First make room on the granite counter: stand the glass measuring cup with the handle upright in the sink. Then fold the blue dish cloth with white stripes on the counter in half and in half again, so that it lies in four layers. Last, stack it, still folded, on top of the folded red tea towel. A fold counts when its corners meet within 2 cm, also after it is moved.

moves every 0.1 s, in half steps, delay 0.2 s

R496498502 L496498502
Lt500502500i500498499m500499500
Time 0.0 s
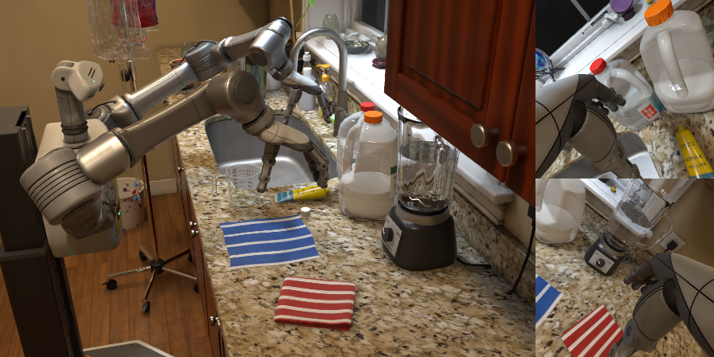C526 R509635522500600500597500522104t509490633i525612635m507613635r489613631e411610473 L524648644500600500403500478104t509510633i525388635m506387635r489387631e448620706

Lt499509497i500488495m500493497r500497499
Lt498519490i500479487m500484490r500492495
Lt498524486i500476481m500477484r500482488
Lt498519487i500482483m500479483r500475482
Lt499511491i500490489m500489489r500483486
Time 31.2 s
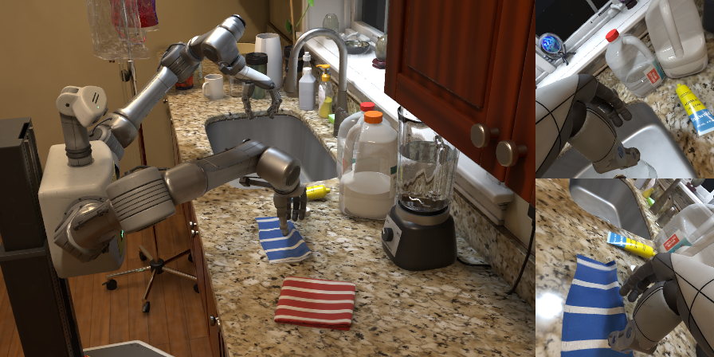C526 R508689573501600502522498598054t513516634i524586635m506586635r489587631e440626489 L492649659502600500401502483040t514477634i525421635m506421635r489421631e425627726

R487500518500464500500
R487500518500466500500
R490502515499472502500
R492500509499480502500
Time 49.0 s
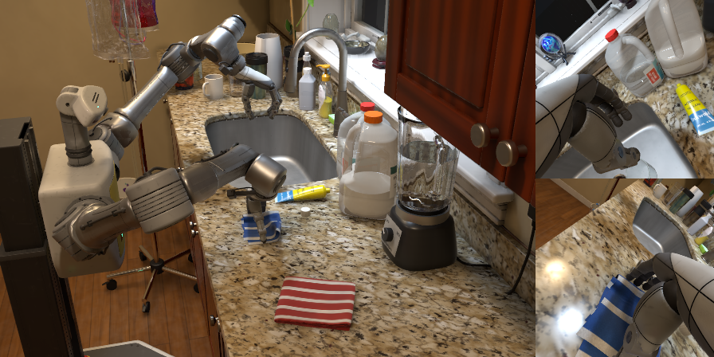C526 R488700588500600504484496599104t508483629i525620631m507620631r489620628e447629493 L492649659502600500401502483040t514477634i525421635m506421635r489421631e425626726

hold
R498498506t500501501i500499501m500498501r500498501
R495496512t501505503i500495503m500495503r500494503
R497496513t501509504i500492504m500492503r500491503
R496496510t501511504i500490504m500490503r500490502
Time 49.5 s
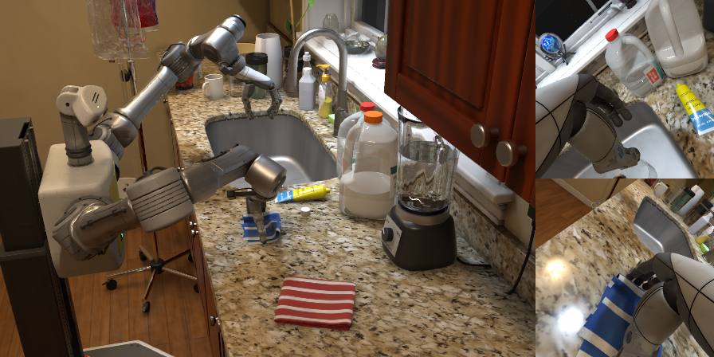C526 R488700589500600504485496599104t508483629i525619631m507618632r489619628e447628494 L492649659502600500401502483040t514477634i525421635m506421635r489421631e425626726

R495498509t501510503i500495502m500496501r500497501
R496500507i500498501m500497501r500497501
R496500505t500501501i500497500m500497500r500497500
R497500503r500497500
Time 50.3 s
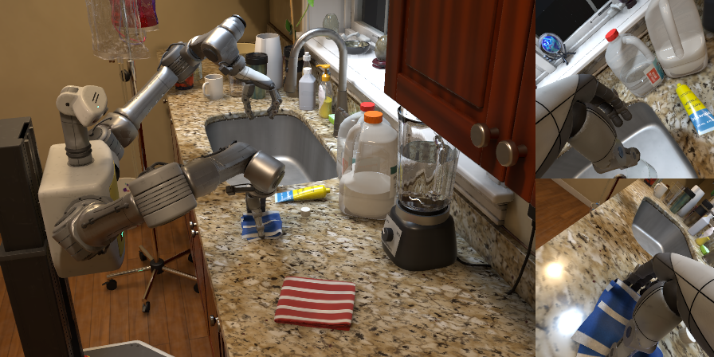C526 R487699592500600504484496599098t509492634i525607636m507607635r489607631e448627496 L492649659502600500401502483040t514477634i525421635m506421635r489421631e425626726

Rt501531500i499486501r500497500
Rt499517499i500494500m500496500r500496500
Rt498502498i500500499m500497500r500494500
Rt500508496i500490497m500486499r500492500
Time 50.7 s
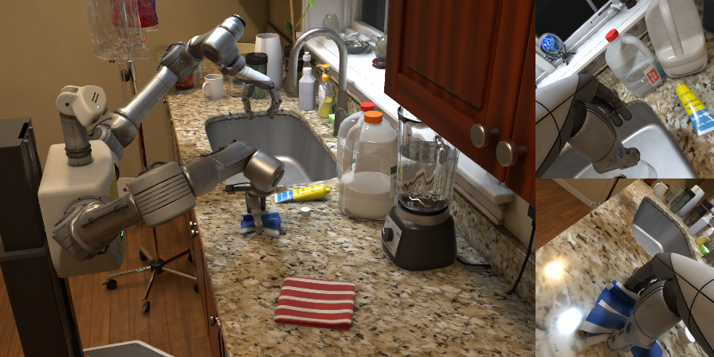C526 R487699592500600503485497599058t513520636i524590638m506598635r489602631e448627496 L492649659502600500401502483040t514477634i525421635m506421635r489421631e425626726

Rt500505497i500492497r500491500
Rt500503499i501495499r500490500
Rt499500500i501498500m500495500r500489500
Rt499499500i500499500r500489500
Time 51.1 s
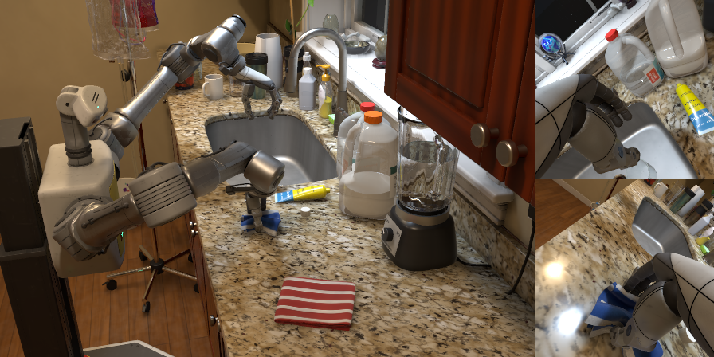C526 R488699592500600504484496599044t514523633i524582635m506585634r489592631e448627496 L492649659502600500401502483040t514477634i525421635m506421635r489421631e425626726

Ri500499500r500491500
Rr500494500
Rt499498501
hold
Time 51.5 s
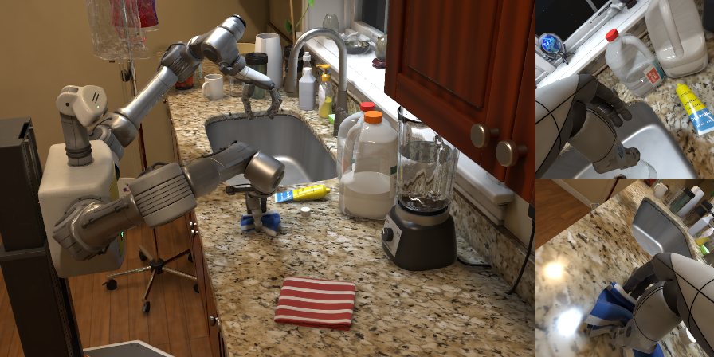C526 R487699592500600504484496599042t514523633i525581635m506581635r489579631e448627496 L492649659502600500401502483040t514477634i525421635m506421635r489421631e425626726

Rm500499501r500499500
Rr500498500
hold
Ri500499500m500499500
Rt500499500
hold
R498502496t499493502i500505502m500505501r500506501
Rt497481502i500516502m500519501r500520502
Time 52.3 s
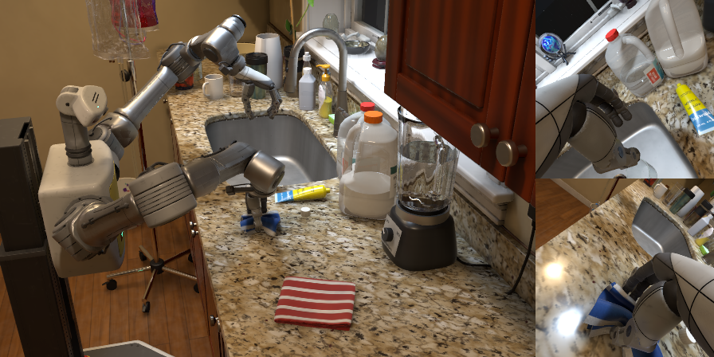C526 R487699592500600504484496599041t514523633i525580635m506580635r489576631e448627496 L492649659502600500401502483040t514477634i525421635m506421635r489421631e425626726

R500502494t495471500i500527500m500524501r500523501
R499504492t496472499m500524499r500527499
Rt497476495i500513497m500515498r500518498
R498504493t498485496r500511498
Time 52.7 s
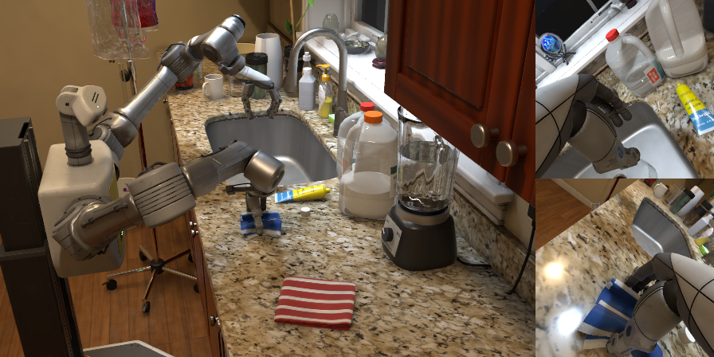C526 R488699591500600504484496599092t510498635i525607636m506605637r489602633e448627495 L492649659502600500401502483040t514477634i525421635m506421635r489421631e425626726

R500502494t499491496i500503499
R500500494t500496499
R498498496t500501500
R498498496t501506502
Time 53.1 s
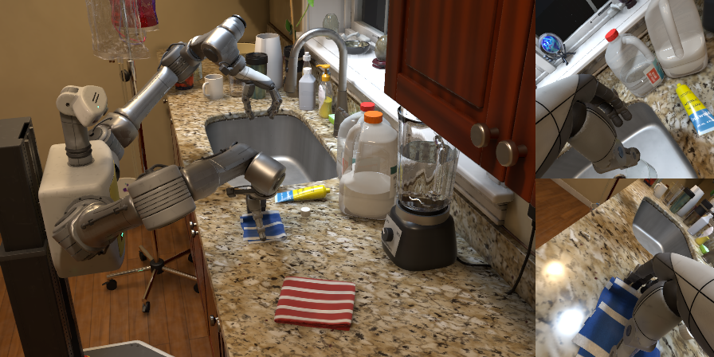C526 R488700590500600504485496599104t508483630i525612635m507612635r489612631e447628494 L492649659502600500401502483040t514477634i525421635m506421635r489421631e425626726

R498498496t501507502
R498498496t501506502
R498498496t501505502
R498500496
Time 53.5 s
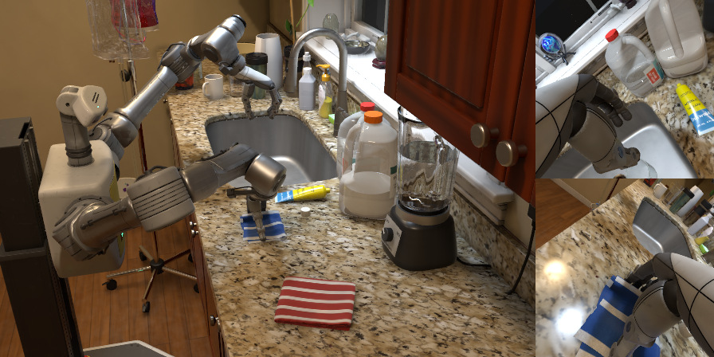C526 R488700589500600504484496599104t509488632i525612635m507612635r489613631e447628493 L492649659502600500401502483040t514477634i525421635m506421635r489421631e425626726

R498500496
R498500496
R498500496t499502499i500487501m500487500r500498500
R498500496t499511500i499480502m500483500r500494500
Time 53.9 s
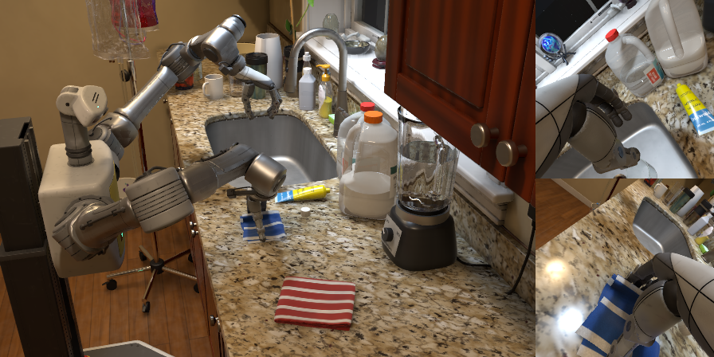C526 R488699588500600504484496599104t509491633i525612635m507612635r489613631e446628493 L492649659502600500401502483040t514477634i525421635m506421635r489421631e425626726

R498500496t499519501i499479501m500483500r500492500
R498500496t500530501i499479499m500485499r500490500
R498502496t499521503i500486498m500487499r500490500
R498504496t500512500i500489498m500486499r500490500
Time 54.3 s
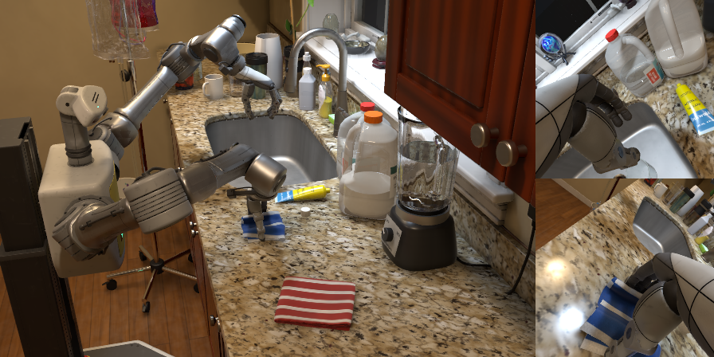C526 R488699587500600504484496599066t511507635i524586636m506591635r489603631e446629492 L492649659502600500401502483040t514477634i525421635m506421635r489421631e425626726

R500506497t499503498i501497499m500492500r500490500
R500506497t499498498i501501500r500489500
Rt499498499i501501501m500498501r500489500
Rt499500499i500498500m500495500r500489500
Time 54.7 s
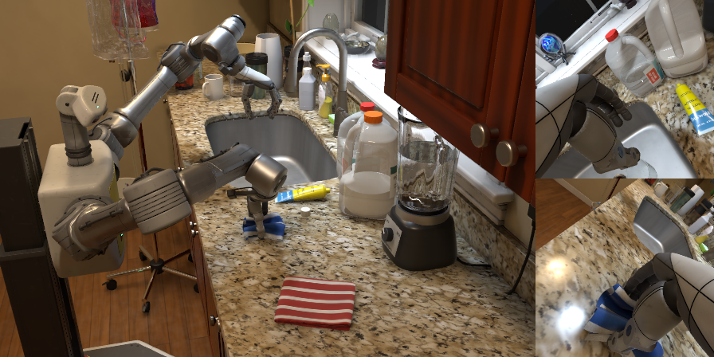C526 R489699586500600503484497599049t512513635i524577635m506579634r489590631e446629492 L492649659502600500401502483040t514477634i525421635m506421635r489421631e425626726

Rt499499499i500497500m500495500r500490500
Rt500500499i500496500m500495501r499489500
Rr499489500
Rt500501500i500497500m500497500r500491500
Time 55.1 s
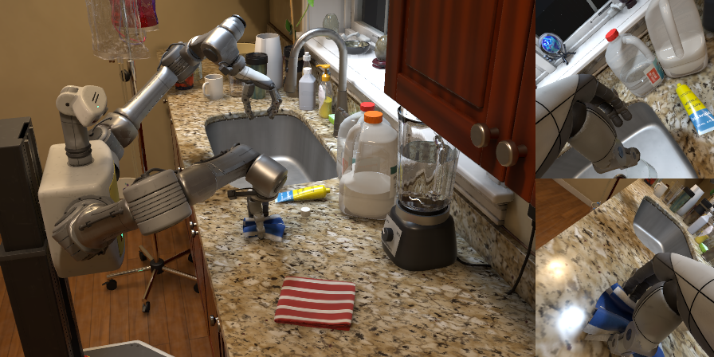C526 R489699586500600504485496599046t512512634i525575635m506573635r489576631e446629492 L492649659502600500401502483040t514477634i525421635m506421635r489421631e425626726

Rt500502500i500497500m500497499r500493500
Rm500497500
Rr500497500
Rt500503500i500498500m500498500r500498500
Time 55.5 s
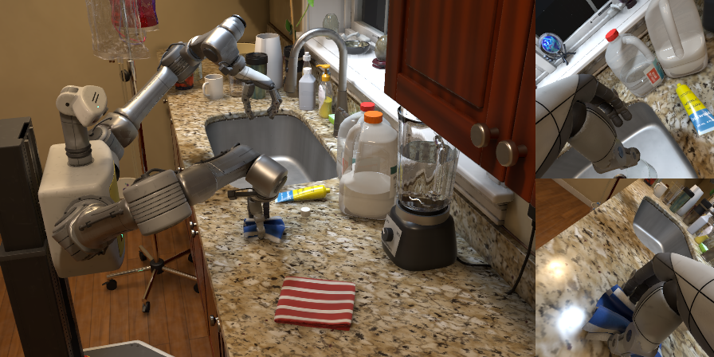C526 R489699586500600504485496599042t512513633i525571635m506569635r488566631e446629492 L492649659502600500401502483040t514477634i525421635m506421635r489421631e425626726

Rm500498500r500498500
Rt499492500i500511501m500509500r500509500
Rt497480499i499517502m500511501r501511501
Rt497479499i499517501m500516504r501516503
Rt497479498i499517500m499516503r500516503
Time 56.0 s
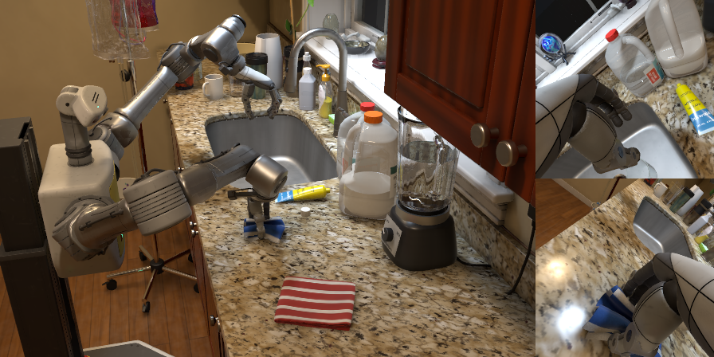C526 R489699586500600504485496599048t512511634i525577636m506573635r488569631e446629492 L492649659502600500401502483040t514477634i525421635m506421635r489421631e425626726

Rt497481495i500517499m499517502r498516502
R497502500i501517498m498517502r498517500
Rt499495498i501516497m498517501r499517499
Ri501516496m499517500r499517498
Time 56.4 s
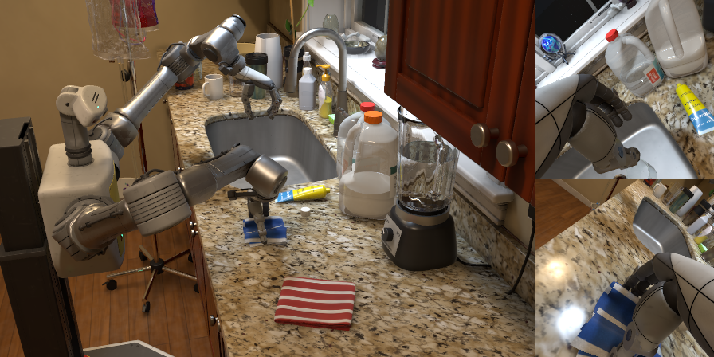C526 R489699586500600505485495599096t508482630i524600636m506589638r488590635e446629491 L492649659502600500401502483040t514477634i525421635m506421635r489421631e425626726

Rt500502500i501516494m500517499r499517497
Rt500501500i501516493m502517498r499517496
Ri501515492m504517497r499516495
Rt500502502i501510495m503517496r499516493
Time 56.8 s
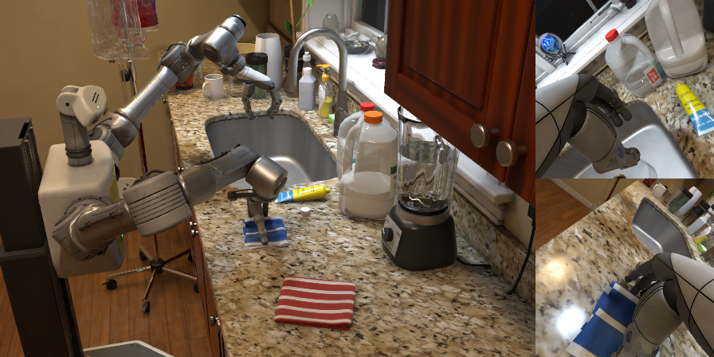C526 R489700586500600505485495599104t508481629i525621630m504608638r487613632e446629491 L492649659502600500401502483040t514477634i525421635m506421635r489421631e425626726

Rt501506503i501507497m500517495r499515493
R498500499t501507503m498517493r499510494
R498504496t501506502m498513494r500505497
R498506496t501506502m499507497
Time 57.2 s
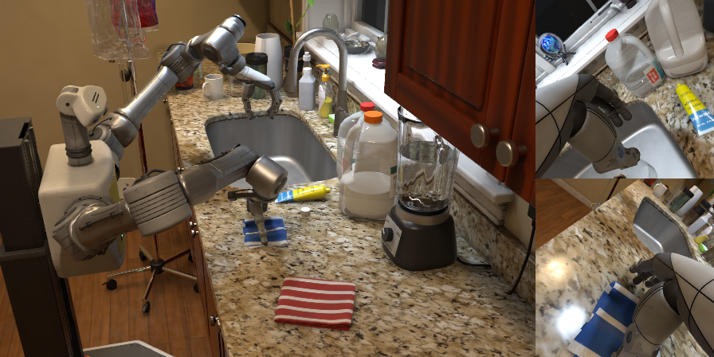C526 R489700586500600504484496599104t508483631i527635623m507632633r485634624e446629491 L492649659502600500401502483040t514477634i525421635m506421635r489421631e425626726

hold
hold
R496504507
R495504514
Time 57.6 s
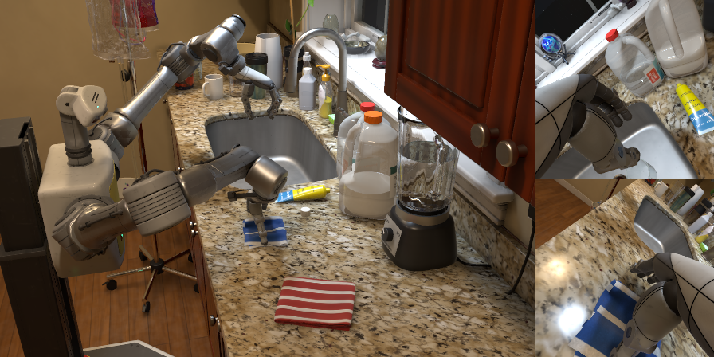C526 R489700585500600503484497599104t508485631i527635624m506641628r485637622e446629491 L492649659502600500401502483040t514477634i525421635m506421635r489421631e425626726

R493504517
R493504517
R494504519
R494504519
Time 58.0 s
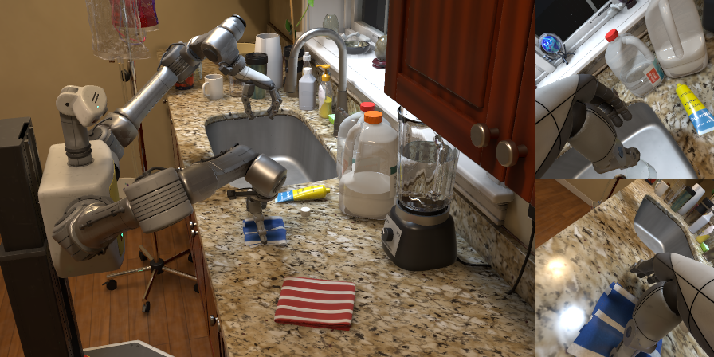C526 R488700588500600503484497599104t508484631i527635624m506641628r485637622e447628494 L492649659502600500401502483040t514477634i525421635m506421635r489421631e425626726

R495502512
R496502505
hold
hold
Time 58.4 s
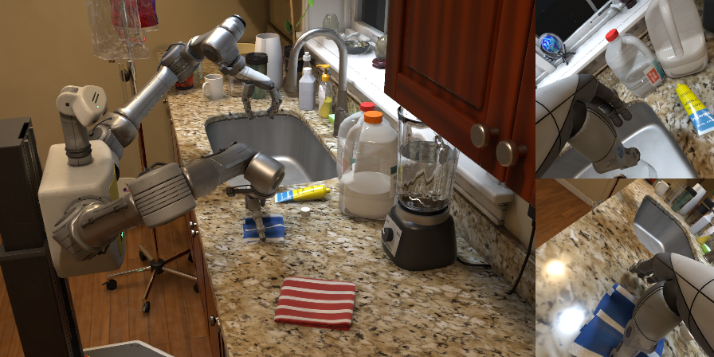C526 R488700591500600503484497599104t508484631i527635624m506641628r485637622e448627495 L492649659502600500401502483040t514477634i525421635m506421635r489421631e425626726

hold
R499504502i499492504m500491503r501492504
Ri499485508m501483507r503484508
Ri500485508m501483507r502484507
Ri501491504m501483505r501484506
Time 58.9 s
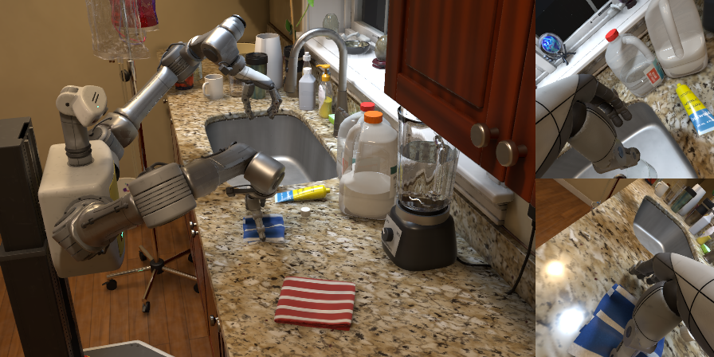C526 R488700591500600503484497599104t508484631i526624630m506632632r487628626e448627495 L492649659502600500401502483040t514477634i525421635m506421635r489421631e425626726

Ri501495502m501483504r501483505
Ri500495502m500483503r501483504
Ri500498501m500483502r501483502
Rm500483502r500485501
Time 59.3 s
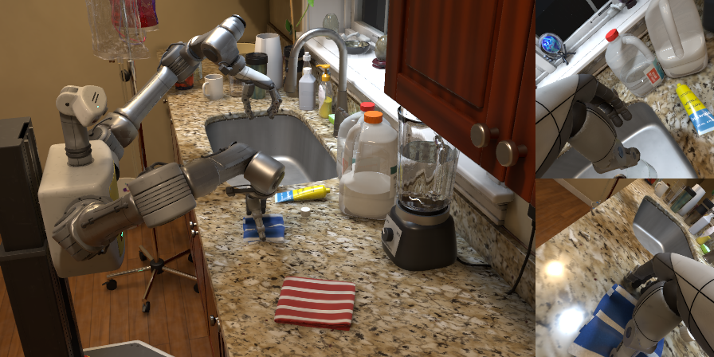C526 R488700591500600504484496599104t508485631i527613635m507615637r489606634e448627495 L492649659502600500401502483040t514477634i525421635m506421635r489421631e425626726

Rm500483501r500488500
Rm500483500r500491499
Rm500483500r500494498
Rm500483499r500495498
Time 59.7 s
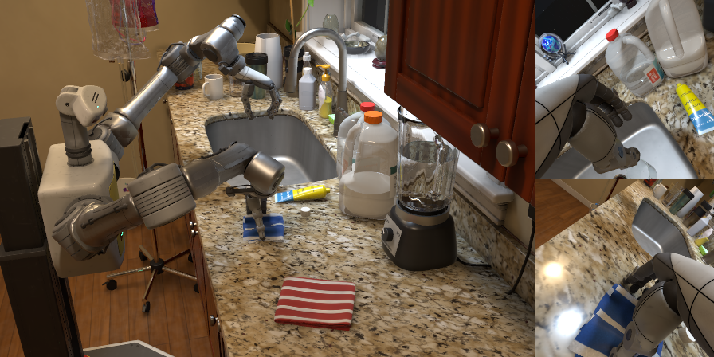C526 R488699591500600505484495599104t508486632i526612635m507603638r489589634e448628495 L492649659502600500401502483040t514477634i525421635m506421635r489421631e425626726

Rm499483498r500496498
R497504497500500503500m499483498
R497498500503500503500m499484496
Rm500494497
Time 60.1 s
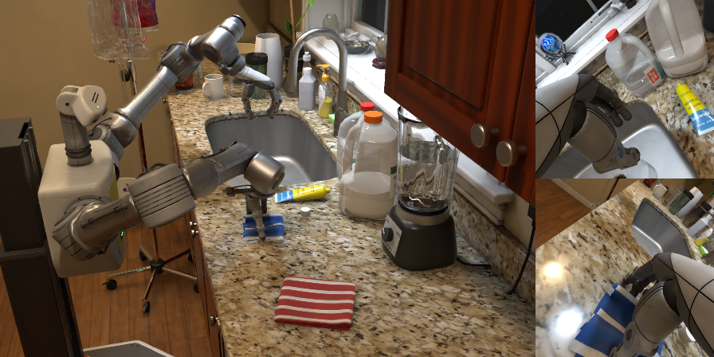C526 R488699591500600505484495599095t508487632i526612635m506584636r489583632e448628495 L492649659502600500401502483040t514477634i525421635m506421635r489421631e425626726

Rm500504499
Rm500508501
hold
Rm500503501
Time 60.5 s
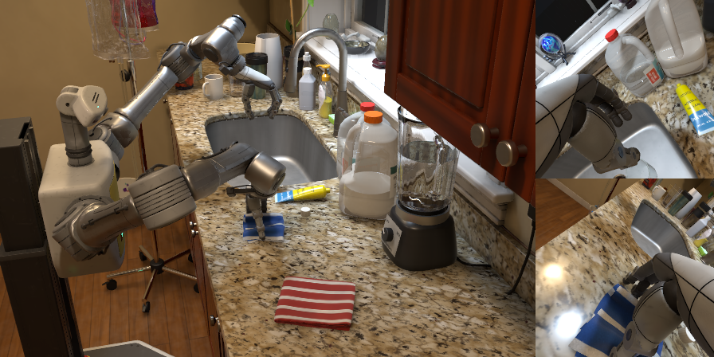C526 R487699591499600506484494599094t508487632i526612635m506582634r489582631e448628495 L492649659502600500401502483040t514477634i525421635m506421635r489421631e425626726

hold
Ri499504498
Ri500502499
hold
Ri501504499
hold
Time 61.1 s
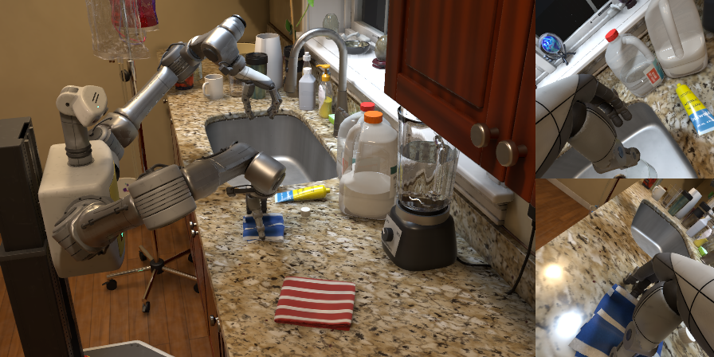C526 R487699591499600506484494599094t508487632i526610636m506585635r489582631e448628495 L492649659502600500401502483040t514477634i525421635m506421635r489421631e425626726

Ri500504499
hold
Ri500499500
Ri500497501
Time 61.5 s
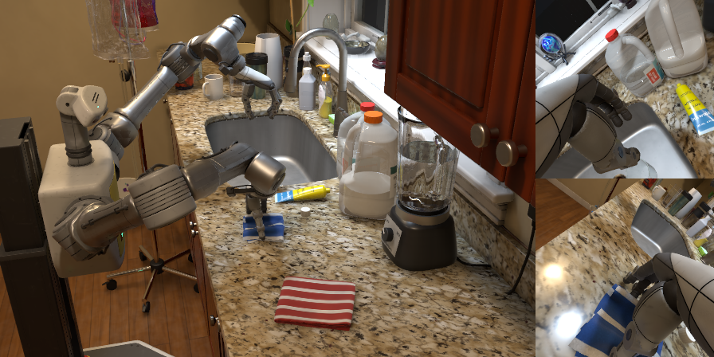C526 R487699591499600506484494599096t508487632i526614634m506585635r489582631e448628495 L492649659502600500401502483040t514477634i525421635m506421635r489421631e425626726

Ri500496501
Ri500496501
hold
Ri500497500
